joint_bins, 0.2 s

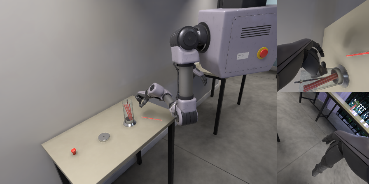R joints 55 -7 25 148 101 -49, 588 -185 134, 6 1 -100, -56 -82 -4, 96, tips 15 -12 123, 26 105 124, 5 106 125, -16 106 122, -40 102 103. L joints -15 1 104 -36 -49 2, 405 376 118, 6 58 -81, -100 2 -6, 7, tips 15 -31 108, 22 -62 110, 5 -43 74, -11 -40 66, -27 -38 60. Torso joints 645. Base. Camera -656 560 763, 88 -16 -45, -21 -97 -8

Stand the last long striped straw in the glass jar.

129 128 126 128 127 128 255 128 128 128 128 128 128 128 128 128 128 128 128 128 128 128 136 137 120 170 120 114 17 128 128 128 128 128 128 128 128 128 128 128 128 128 128 128 128 128 128 128
